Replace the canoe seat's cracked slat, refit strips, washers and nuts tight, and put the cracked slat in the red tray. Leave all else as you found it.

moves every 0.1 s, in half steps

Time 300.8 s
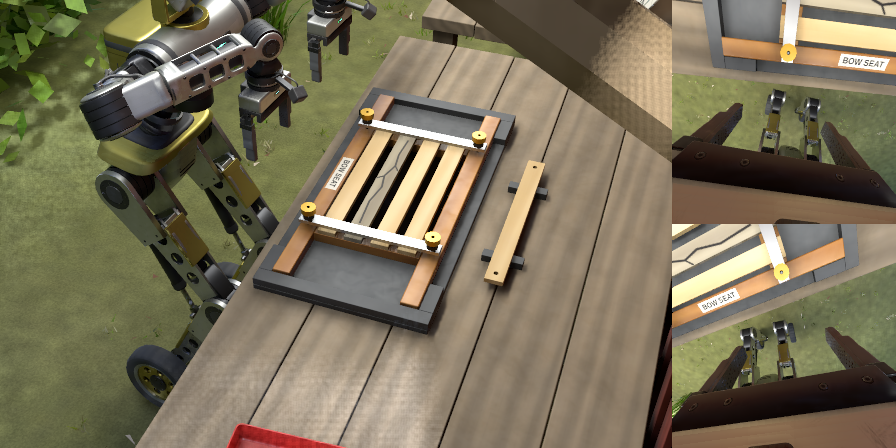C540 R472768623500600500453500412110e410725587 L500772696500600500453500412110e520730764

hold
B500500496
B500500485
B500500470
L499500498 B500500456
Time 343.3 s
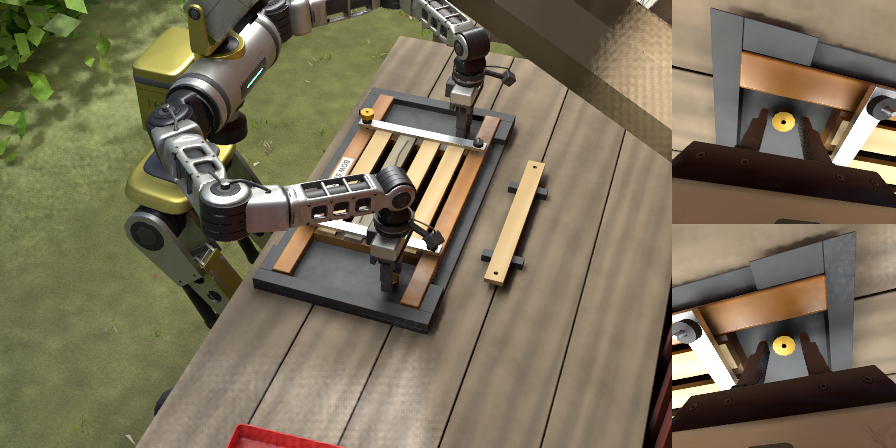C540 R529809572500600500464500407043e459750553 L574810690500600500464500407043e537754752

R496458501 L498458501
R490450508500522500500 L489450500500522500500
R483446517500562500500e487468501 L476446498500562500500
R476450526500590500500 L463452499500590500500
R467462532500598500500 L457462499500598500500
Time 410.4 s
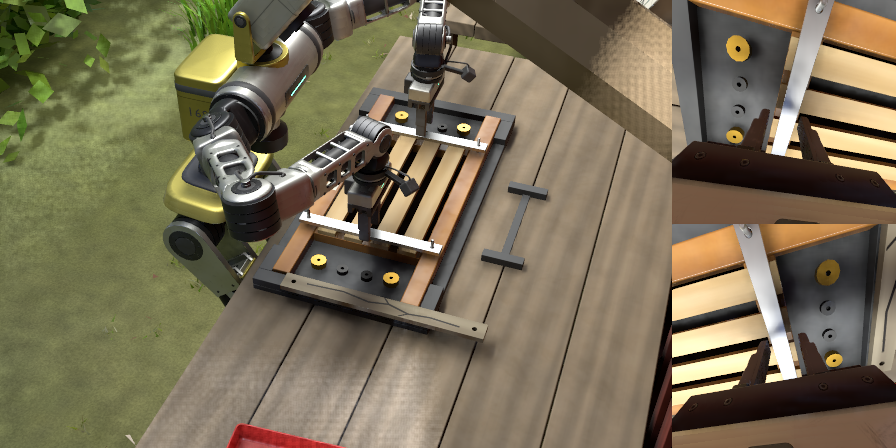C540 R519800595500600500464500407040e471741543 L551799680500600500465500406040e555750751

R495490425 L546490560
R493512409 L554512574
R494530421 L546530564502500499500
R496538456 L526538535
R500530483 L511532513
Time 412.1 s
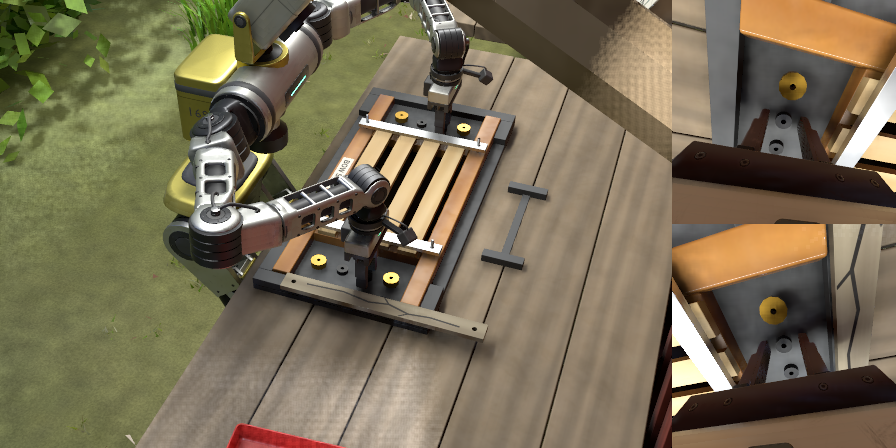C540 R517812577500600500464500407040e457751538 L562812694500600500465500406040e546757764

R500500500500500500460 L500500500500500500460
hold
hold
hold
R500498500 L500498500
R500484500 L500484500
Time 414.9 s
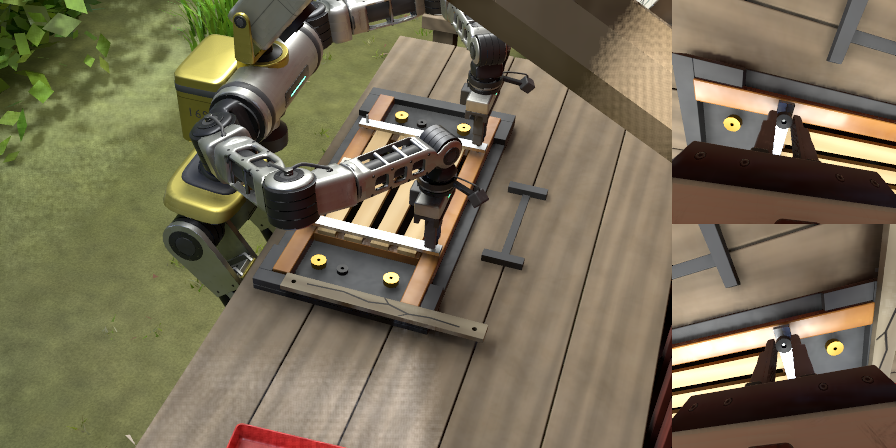C540 R548799587500600500464500407021e487741549 L579799666500600500465500406021e561750736

R500510500 L500510500
R500510500 L500510500
R500510500 L500510500
R500508500 L500508500
R500506500 L500506500
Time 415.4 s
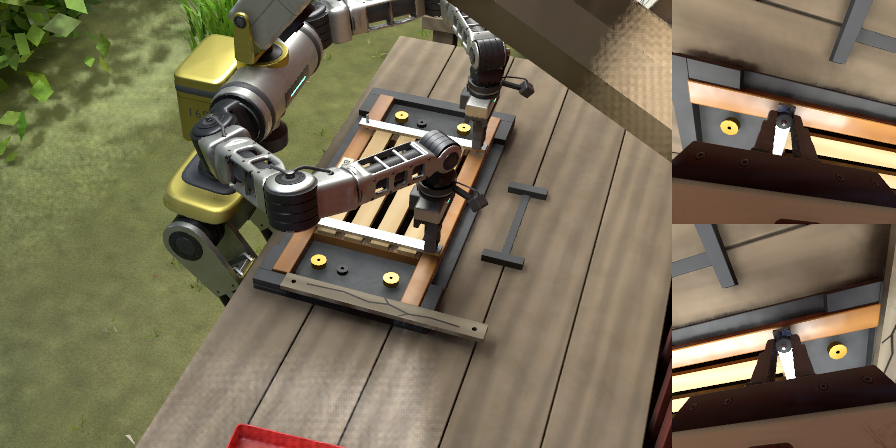C540 R548802587500600500464500407021e487742549 L579802666500600500465500406021e561751736

L500502500
hold
hold
R500500500500498500519 L500500500500500500519
hold
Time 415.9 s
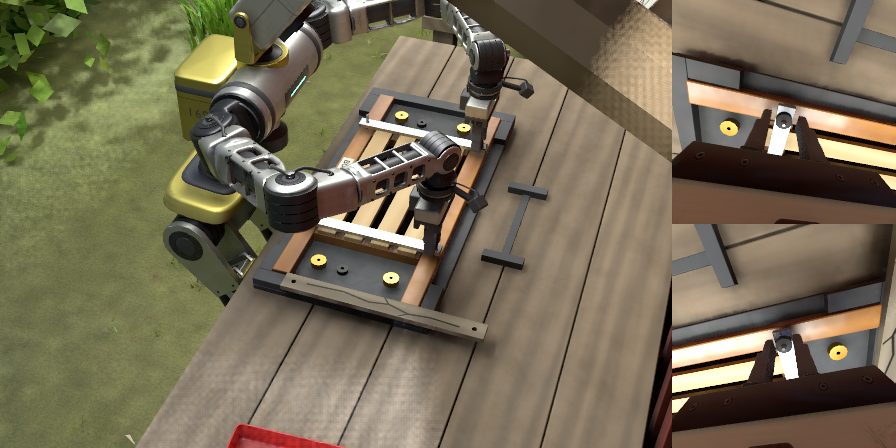C540 R548802587500600500465500406039e487742549 L579802666500600500465500406040e561751736

R500500500500500500500
hold
R500494500 L500494500
R500482500 L500482500
R494474496 L498474507
R485470489 L496470519
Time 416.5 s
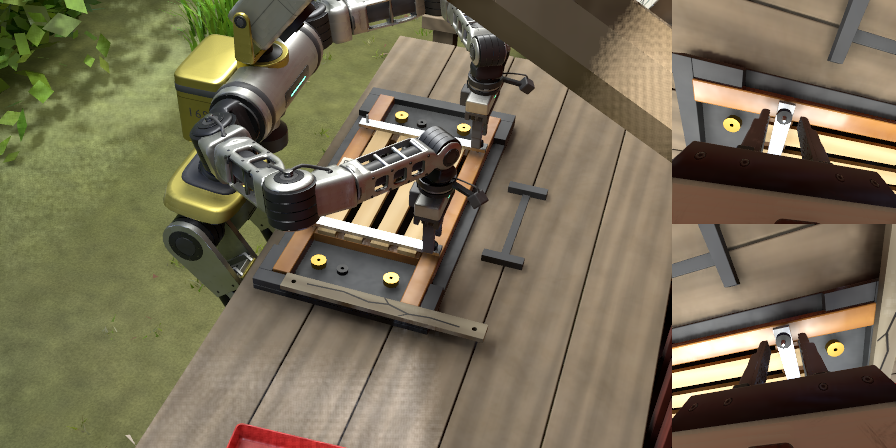C540 R548799586500600500464500407040e486741549 L578799667500600500465500406040e561750736

R467476474 L493476543
R441488456e433498470 L485488574
R427506449 L482506588
R430526450 L483526586e460514581
R448538460 L488538564e466514562
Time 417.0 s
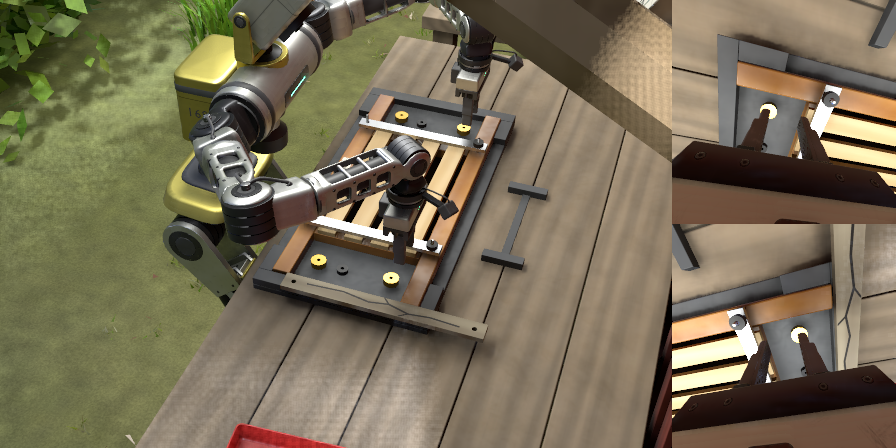C540 R532798575500600500464500407040e468743541 L575798686500600500465500406040e553751754

R473540480 L493540533
R491530493 L498530511
L501512504500500500500
L498502501
hold
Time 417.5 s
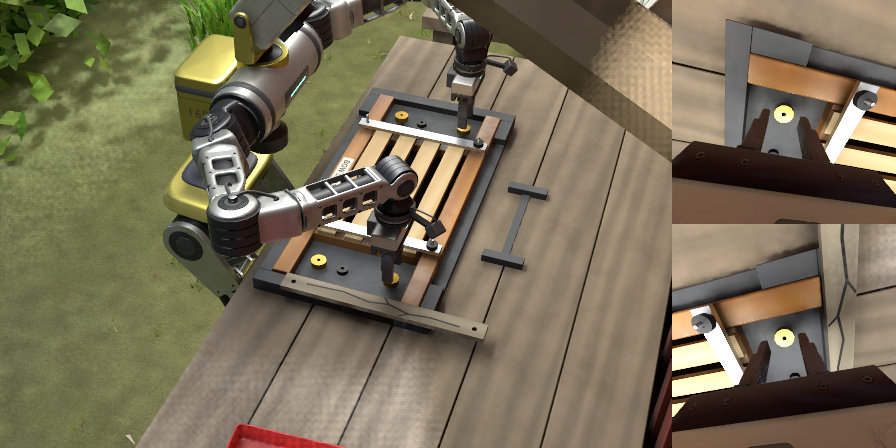C540 R529804572500600500465500406040e464746540 L574804690500600500465500406040e551754758

hold
R500500500 B495500500
B483500500
B468500500
B456500499
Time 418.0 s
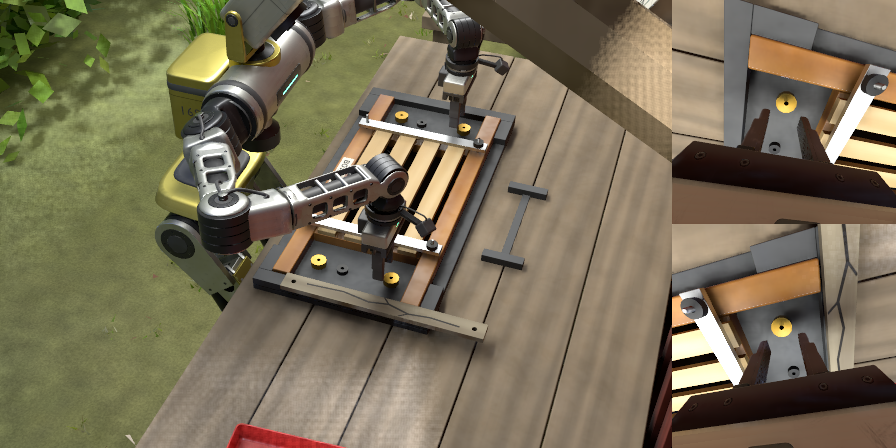C540 R522804575500600500464500407040e458746542 L567804693500600500465500406040e544754761

L498498501 B453500499
B459500499
B472500500
B488500500
hold
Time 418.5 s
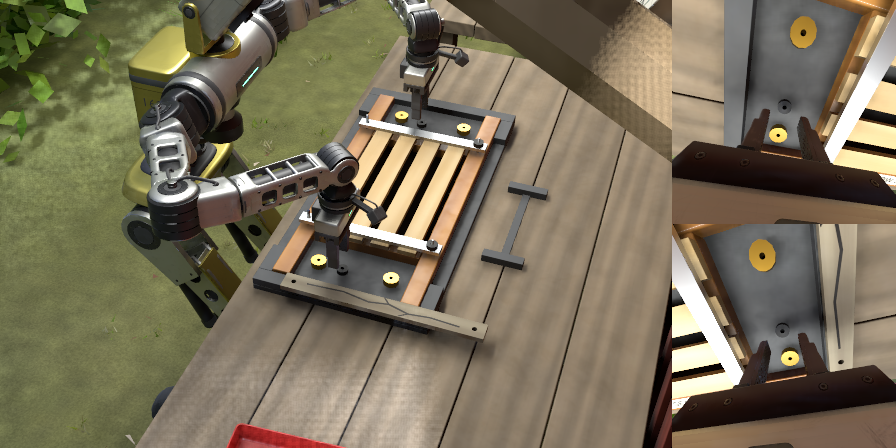C540 R504804582500600500464500407040e440746549 L549804699501600500464500407040e527754767

hold
hold
hold
hold
R504510499 L502512499
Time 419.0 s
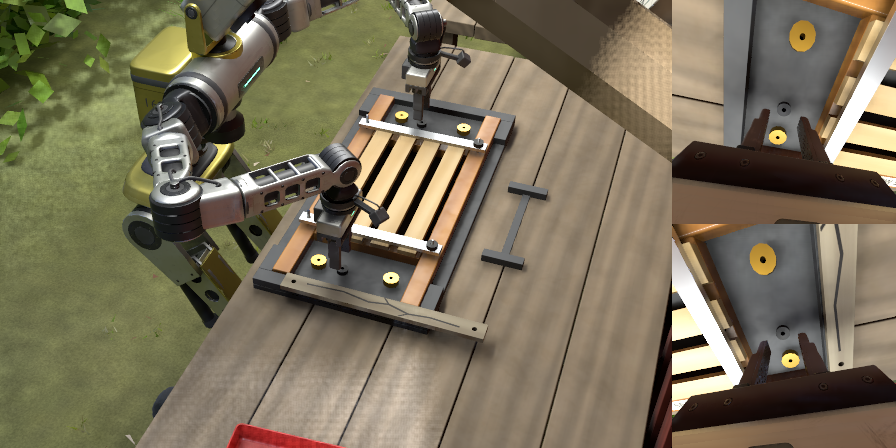C540 R505804581500600500464500407040e441746549 L550804699500600500464500407040e527754767

R506522500 L504522499
R504528500 L504528500
R502528499 L502528499
R500524500 L500524500
R500518500 L500516500
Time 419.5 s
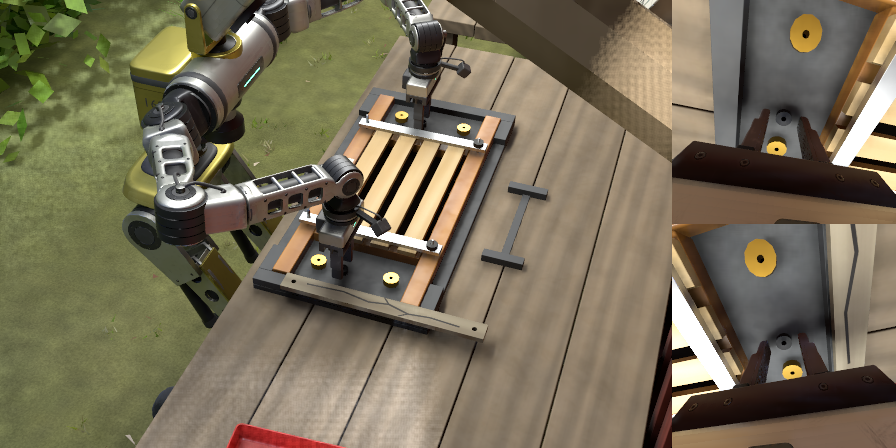C540 R506811581500600500464500407040e442748549 L551811699500600500464500407040e528756767

R500510500 L500508500
hold
hold
hold
R500498500500500500460 L500500500500500500460
hold
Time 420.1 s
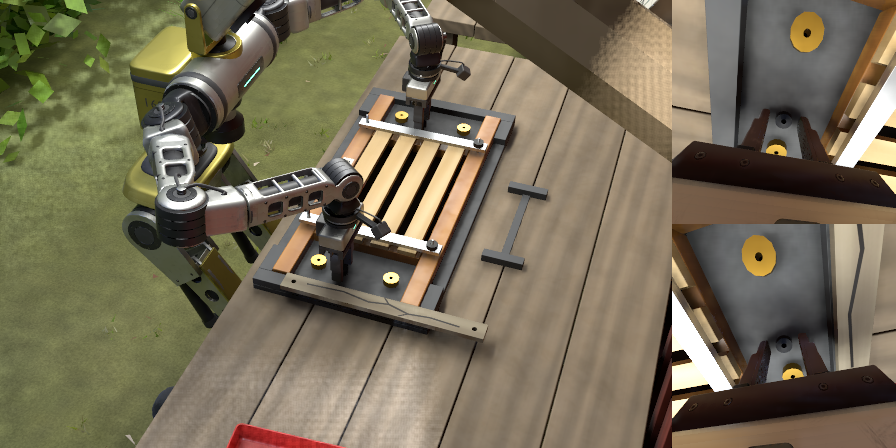C540 R506812581500600500464500407032e442749549 L551812699500600500464500407028e528757767

R500500500
hold
R500492500 L500492500
R500478500 L498478501
R497456508 L490454497
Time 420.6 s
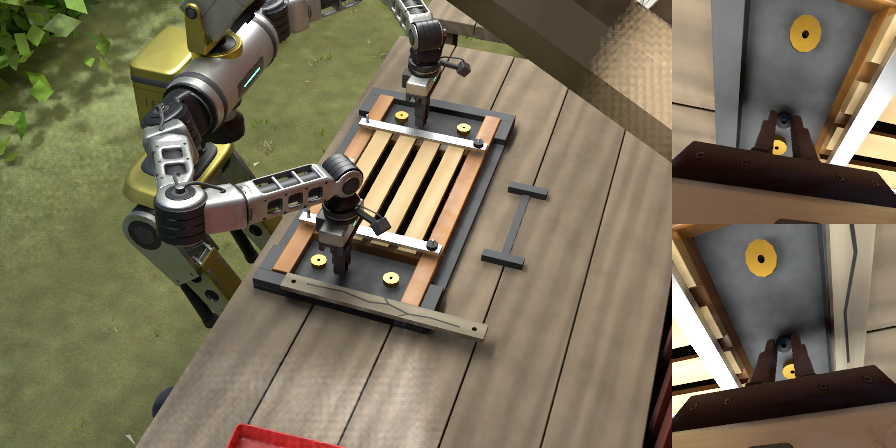C540 R506809581500600500464500407021e442748549 L551809699500600500464500407021e528756767

R488430519 L478430493
R474426544 L453426484
R457442574e500468506 L420442475e504470488
R449466590e508470510 L400466467e509472484
R446488595e519476510 L395488465
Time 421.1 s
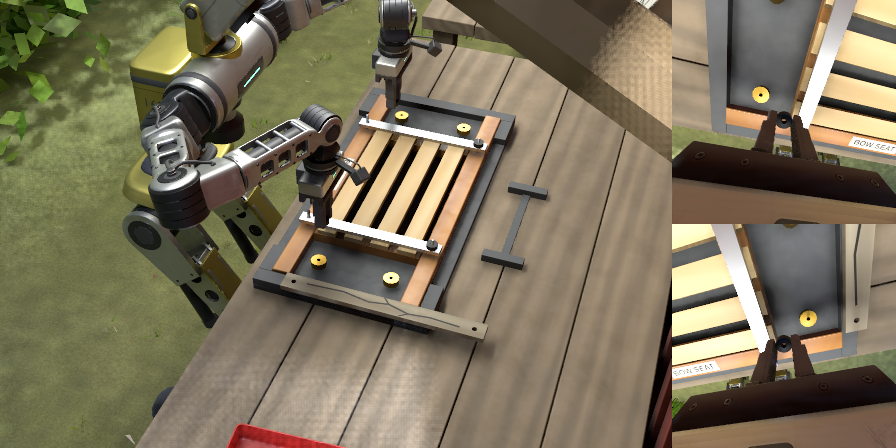C540 R496794599501600499464500407021e442741550 L531794692501600500464501407021e528749764

R453504580e523484510 L412504471
R469516554e520490507 L442514482
R484516530e512498504 L468516489
R493508511 L487510494
hold
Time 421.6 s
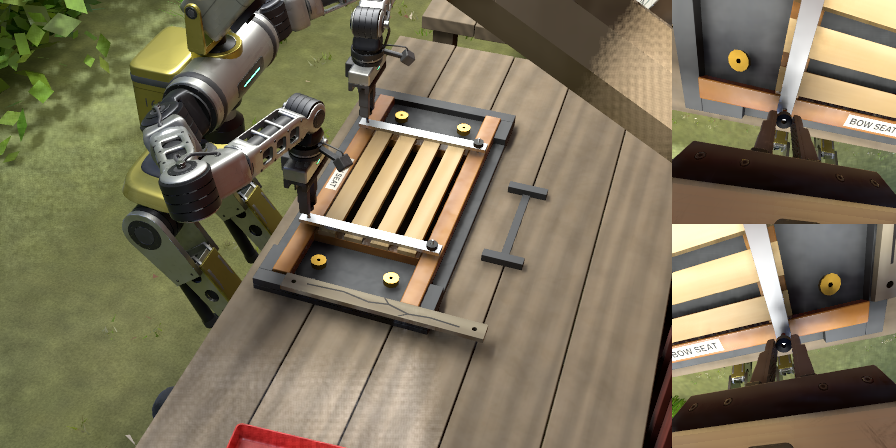C540 R490796609500600500464500407021e446739552 L520796688500600500464500407021e531747759

L500500500
hold
hold
hold
R502500499 L502500499
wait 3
R500502500
hold
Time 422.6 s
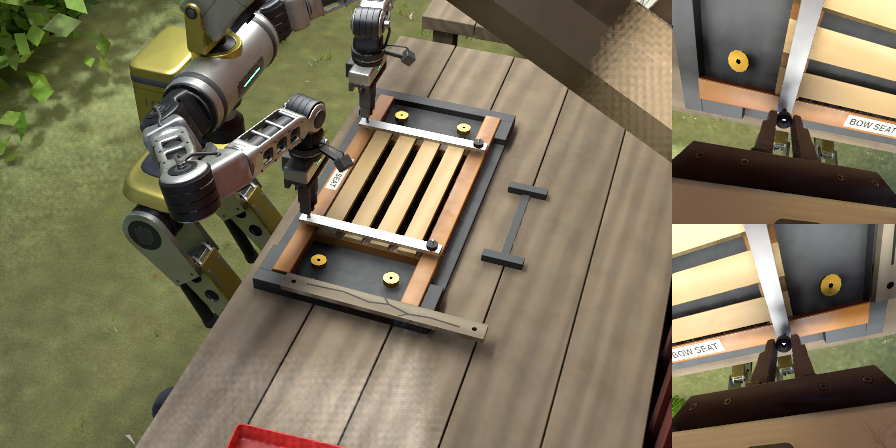C540 R490797609500600500464500407021e446739552 L520796688500600500464500407021e531747759

R500504500 L502504499
R500508500 L502508499
R500510500 L500510500
R500510500 L498510501
R500510500 L500510500
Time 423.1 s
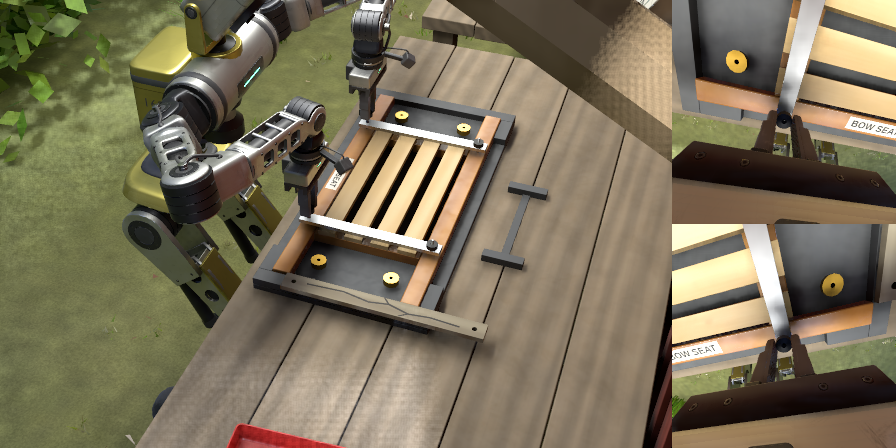C540 R490799609500600500464500407021e446740552 L520798688500600500464500407021e531748759

R500510500 L500510500
R500510500 L500510500
R500510500 L500510500
R500510500 L500510500
R500510500 L500510500
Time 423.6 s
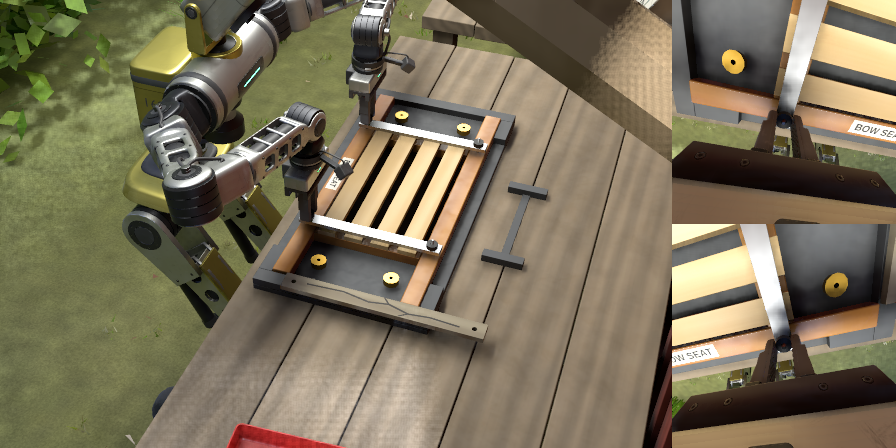C540 R490801609500600500464500407021e447741551 L520801688500600500464500407021e531750759

R500506500 L500506500
L500502500
hold
hold
R500502500500500500522 L500500500500500500522
hold
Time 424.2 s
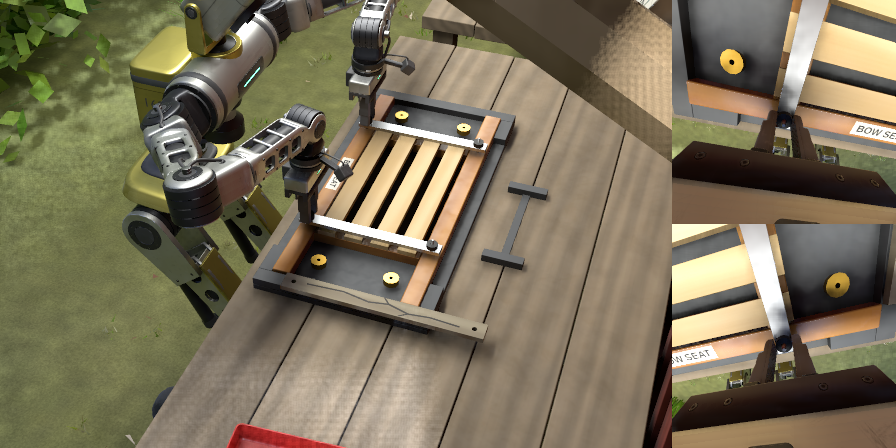C540 R490802609500600500464500407038e447741551 L520802688500600500464500407022e532750760

hold
hold
R500492500 L500494500
R500482500 L500482500
R502474493 L506474504
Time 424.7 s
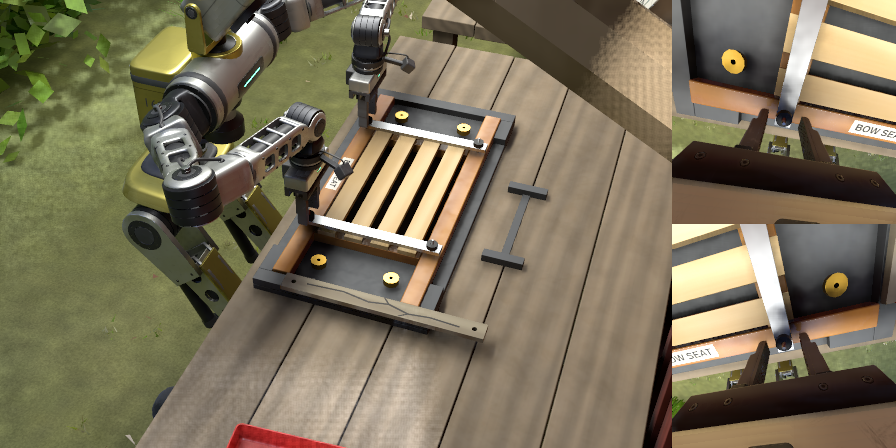C540 R490800609500600500464500407043e447741551 L520800688500600500464500407043e531749760

R506470481 L518472513
R511476455 L538478526
R516488423 L564490544
R519508409 L574510553
R517532414e460524490 L570530550
